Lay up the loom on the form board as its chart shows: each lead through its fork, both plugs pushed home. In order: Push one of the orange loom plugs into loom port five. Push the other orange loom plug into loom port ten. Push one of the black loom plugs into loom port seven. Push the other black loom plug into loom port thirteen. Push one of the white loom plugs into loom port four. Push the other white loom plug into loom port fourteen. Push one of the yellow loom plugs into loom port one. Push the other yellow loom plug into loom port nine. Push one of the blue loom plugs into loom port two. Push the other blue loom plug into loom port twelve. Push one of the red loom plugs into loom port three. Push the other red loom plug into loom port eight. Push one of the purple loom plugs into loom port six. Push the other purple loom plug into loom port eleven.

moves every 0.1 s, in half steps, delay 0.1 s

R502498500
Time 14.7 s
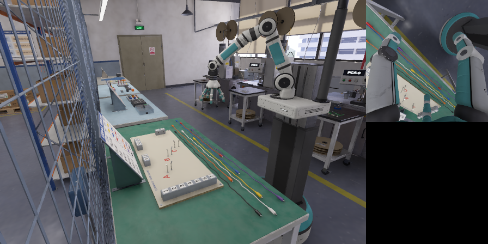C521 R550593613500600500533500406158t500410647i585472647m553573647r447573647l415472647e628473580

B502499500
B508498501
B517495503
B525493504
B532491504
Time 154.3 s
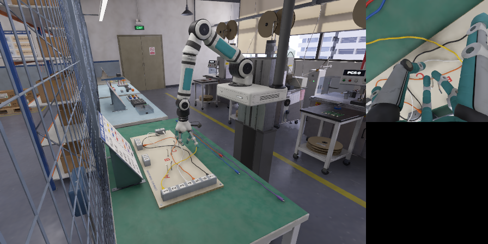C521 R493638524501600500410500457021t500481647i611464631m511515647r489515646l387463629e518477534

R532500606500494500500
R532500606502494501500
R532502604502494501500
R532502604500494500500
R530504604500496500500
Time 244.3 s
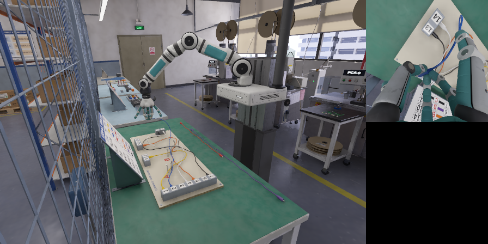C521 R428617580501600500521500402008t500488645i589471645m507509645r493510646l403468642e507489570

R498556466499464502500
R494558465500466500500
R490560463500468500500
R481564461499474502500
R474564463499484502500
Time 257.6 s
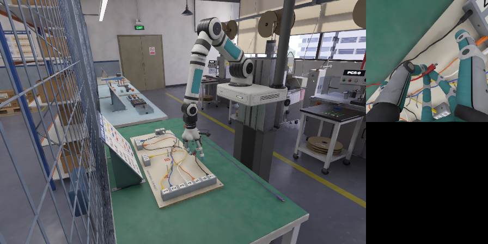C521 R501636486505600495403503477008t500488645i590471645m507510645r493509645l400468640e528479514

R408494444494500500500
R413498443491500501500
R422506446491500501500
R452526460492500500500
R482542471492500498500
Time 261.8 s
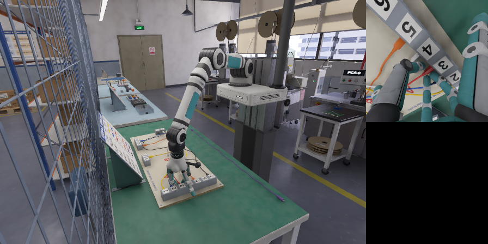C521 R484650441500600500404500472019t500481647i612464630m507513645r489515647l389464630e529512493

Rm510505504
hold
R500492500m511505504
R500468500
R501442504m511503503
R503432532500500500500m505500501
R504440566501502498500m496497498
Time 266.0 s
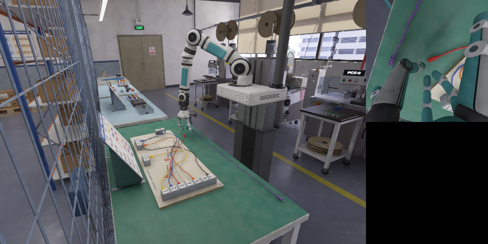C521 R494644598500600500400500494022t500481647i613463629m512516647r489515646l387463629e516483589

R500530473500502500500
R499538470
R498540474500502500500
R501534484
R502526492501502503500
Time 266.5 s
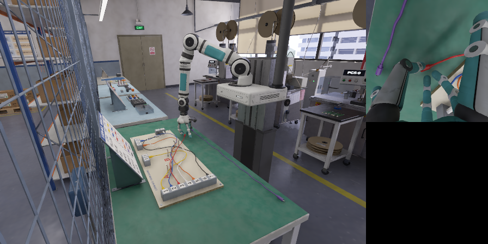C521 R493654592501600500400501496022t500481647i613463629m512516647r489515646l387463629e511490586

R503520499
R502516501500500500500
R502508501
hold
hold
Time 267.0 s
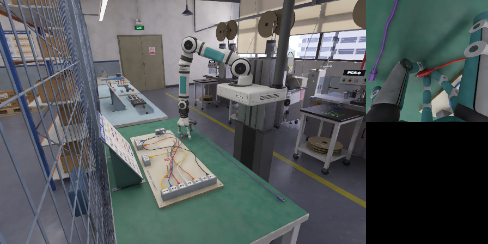C521 R493657591500600500400500496021t500481646i613463629m511515646r489515646l387463629e508494586

Rt500503500m498498500r501498500
Rt500504500m497497500r502496500
Rt500504500
Rt500503499m498498499r501498499
Rt500513492i497501503m493490493r507490493l503501503
Rt500522485i494502505m488483487r512484487l506502505
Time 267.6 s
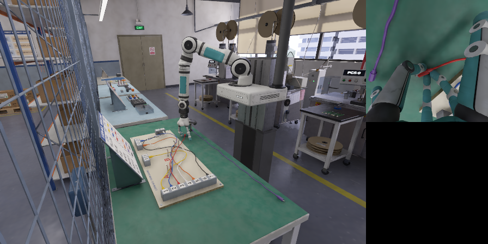C521 R493657591500600500400500496013t500485646i613463629m509512646r491512646l387463629e508494586

R501492496t500524483i494502505m487482485r513482485
R500470487i494502505r513482486l506502505
R498454480i494502505m488483486l506502505
R500452479t500518488i494502505m490485490r510485489l506502505
R501464484t500515491i494502504m492488492r508487491l506502504
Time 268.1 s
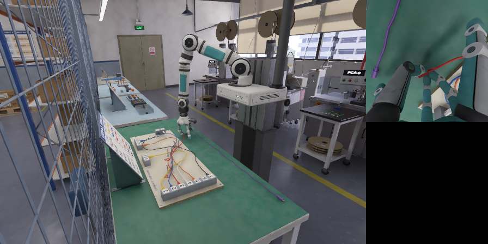C521 R493653589500600500400500496007t500489644i605466636m506510644r493510645l395465636e510490583

R500482492i494502504l506502504
Rt500515491i495502503r508488492
Rt500514490i494502504m493489492r508489492l505502503
Rt500513491m494490493r507490493
R502488494500498500500t500512492i496501502m494491493l504502502
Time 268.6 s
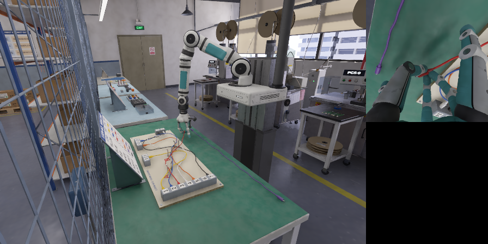C521 R492648587500600500400500496008t500488645i597469641m506510645r493510645l403468641e512485581

R500462481500492500500i499500501m494491494r506491494l503501502
R499448468500482500500i499500500r506490493l503501502
R500452460500472500500t500513492l503501501
R499462458500466500500i501500499m494491493l501500500
R498470460500462500500i499500500l501500500
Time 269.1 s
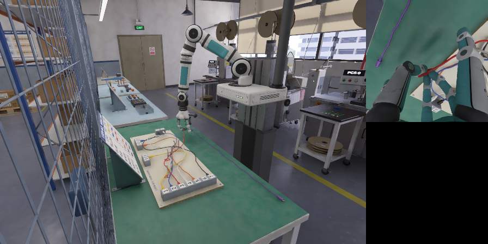C521 R492639581500600500401500483008t500488645i593470644m507510645r493510645l408470644e515478575

R497476461498462499500i498501501l502501501
R499482462498464499500
R499484464500464500500i497501501
R499484464499464502500
R497484463497464501500
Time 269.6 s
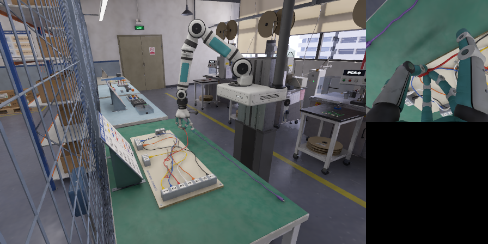C521 R491633570500600500413501450008t500488645i591470644m507510645r493510645l410471645e518472567

R495486463498462499500
R490486463500462500500
R486488464500464500500
R484490464500464500500
R482492463500464500500
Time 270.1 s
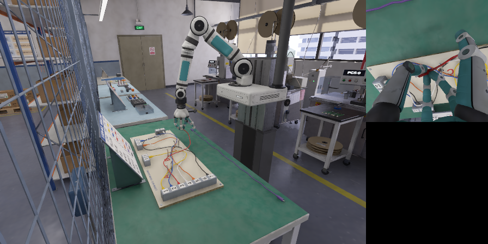C521 R488630560500600500436500423008t500488645i590471645m507510645r493510645l411471645e520470560

R480492464500464500500
R475494465498464499500
R471496464498462499500
R468496463499462502500t500516490m492489492r508488491
R465498464499464502500t500517489m492488491r508487490
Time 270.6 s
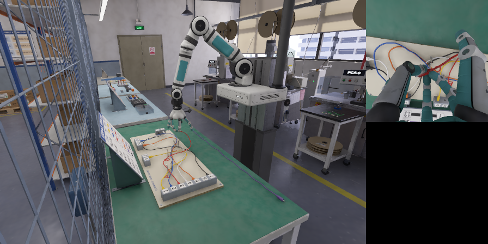C521 R482628549500600500466500406008t500488645i590471645m507510645r493510645l411471645e519471553

R461500465500464500500t500519487m491486490r510485489
R457502464500464500500
R453504462499464502500t500519486m490486489r510485488
R451504462497464501500
R451504464500464500500
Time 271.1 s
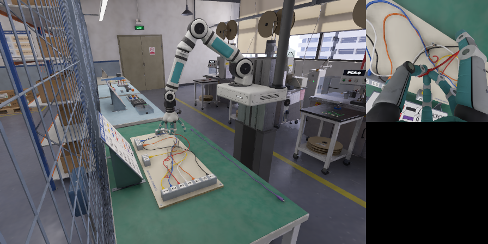C521 R470629539500600500501500400007t500488645i590471645m506509645r493510645l411471645e516475547

R451506464500462500500
R451506464499462502500
R451508464499464502500
R451514462500464500500t500520486i499500500m490485488r510484487
R454524460500464500500
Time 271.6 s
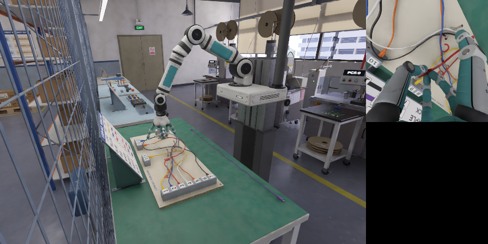C521 R456631528500600500535500406007t500489644i590471645m506509644r493510645l411471645e512483542

R458536460497464501500
R463546457497466501500
R470550455499470502500
R484542451499478502500
R503526444499488502500
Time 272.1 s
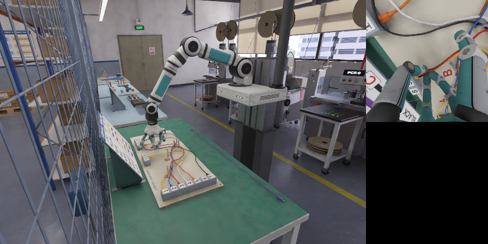C521 R445642516500600500564500423007t500489644i588471645m506509644r493510644l411471645e505499535

R518514441499498502500t500518488m491486490r509485489
R524508443500504500500t500513492i500500501m494490493r506489492l501500500
R521512452500506500500
R512522468499508502500r506489493
R505522485497506501500m494491494
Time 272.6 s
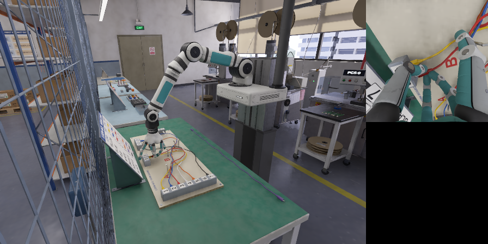C521 R448647501500600500566500425007t500488645i589471645m507509645r493510645l412471645e507504526

R503512497498504499500
hold
R501498503500500500500
hold
R501498503t500512492i500500499r506489493l499500500
hold
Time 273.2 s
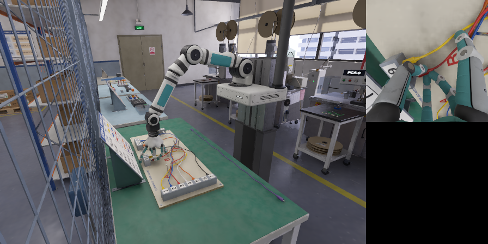C521 R449651499500600500563500423008t500488645i588471646m507509645r493510645l411471645e506507524

hold
R501496504
hold
R501498504
hold
R501498503
Rt500515491m493490493r507488492
R498498499500498500500t500516490m493489492r507487491
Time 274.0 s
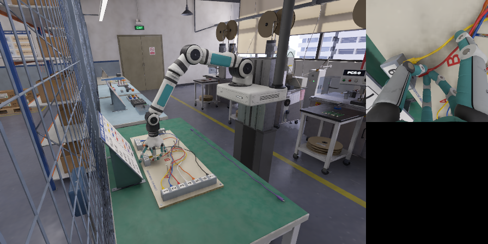C521 R449651499500600500563500423008t500488645i588471645m506509645r493510645l411471645e506507525

R495498496r508487491
R492498493500506500500t500517489m493488492
R487496490500516500500
R478496485500518500500
R469494480500516500500t500518488m491487490r508486490
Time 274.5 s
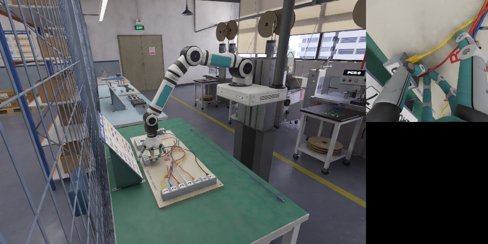C521 R447651497500600501558500419007t500488645i589471645m507509645r494509645l411471645e506509524

R471492485497510501500t500520486m488486488r508484489
R482494490t500523483m486483485r510483487
R496494499t500524482m485482484r510483486
R505496504r510483486
R507496504
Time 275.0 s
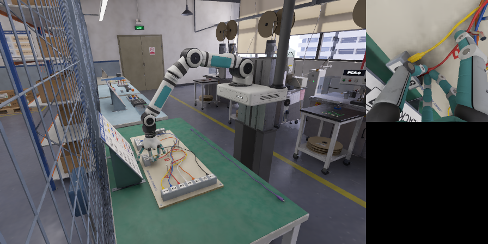C521 R445650496501600500553500415006t500489645i589471645m508509645r495509644l414472647e506511524

hold
Rt500522483m488484486r511485487l498499499
Rt500520486i500500501m490487489r509487489
Rt500507494i500501500m499499497r500499497l500501500
Rt500490498i499500500m504506500r496506500l500501500
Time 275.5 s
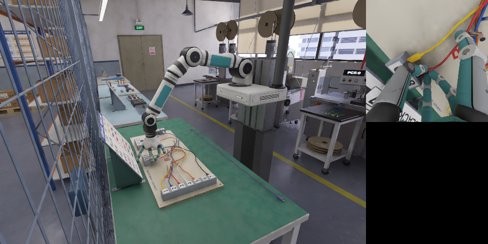C521 R445650496500600500553500415005t500488645i589471645m507508645r495508644l413472646e506510524

Rr496506500
Rt500490498i500499500m505506500r496506500l500499500
Rt500493502i501500500m505507501r496506501l500499500
Rt500498504m503505502r498502503
hold
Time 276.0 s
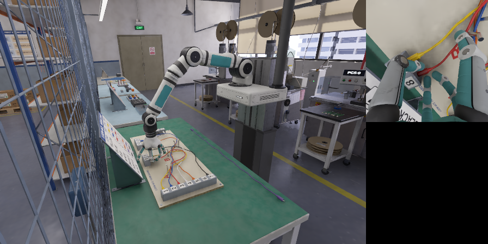C521 R446650496500600500553500415025t500477643i589471645m513516644r490516643l413472646e506510524

Rr500498502
Rt500501501
hold
hold
hold
R505470504t500501500i523493485l478493486
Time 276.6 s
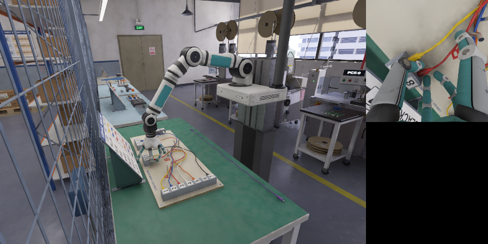C521 R446650496500600500553500415026t500478647i589471645m514518646r489515646l413472646e506510524

R514442502500502500500t500504500i524492484m497497500l474492483
R534432492500510500500
R560442481500518500500t500501500m499499500r500501500
R581464469500528500500t500505497i501500499m498497498r503496498l498499498
R592488460500534500500t500501500i501500499m500499500r500500501l499499499
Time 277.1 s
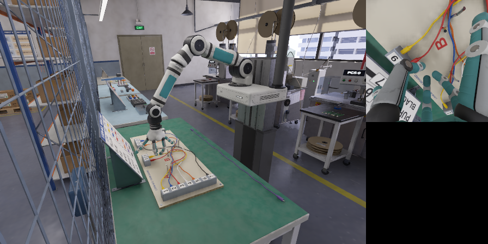C521 R455637493500600500545500411022t500481646i612463630m512516646r489515646l388464630e511496523

R598500455501536498500t500503499i500501500m499498499r501499499
R598500455501536498500t500506497i496501503m496495497r503496497l502500501
R598500455500538500500t500498501i501499499m500500501r499501501l500500499
R598500455500538500500l499500499
R597500457499536497500i503499498
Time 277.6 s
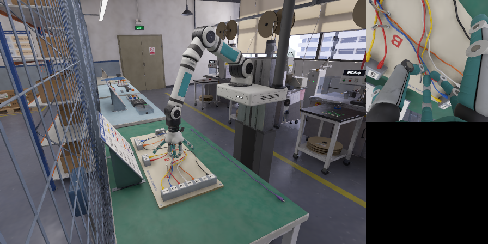C521 R481637481499600500511500401015t500485645i611464630m510513645r491512645l389464631e522487513

R597500457499536497500t500498501r499502501
R597500457500536500500
R598500455500538500500
R598500455498538499500
R598500455498536499500
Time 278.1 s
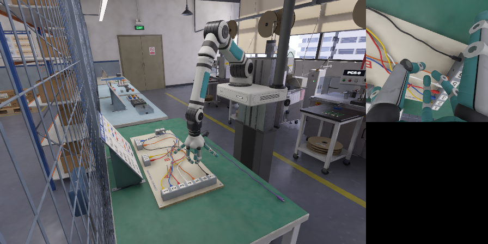C521 R508637468499600501476500403021t500481647i613463629m511515647r489515647l387463629e535483503

R597500457499536497500
R597500457499538497500
R596498454498538499500
R596498454500536500500
R597500457501536498500
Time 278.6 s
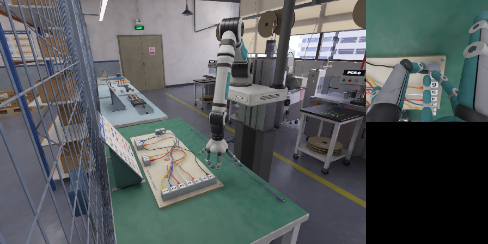C521 R535638455499600500444500417021t500481647i613463629m511515647r489515647l387463629e551482493

R597500457499536497500
R596500454498536499500
R596500454498538499500
R597500457498538499500
R597500457500536500500
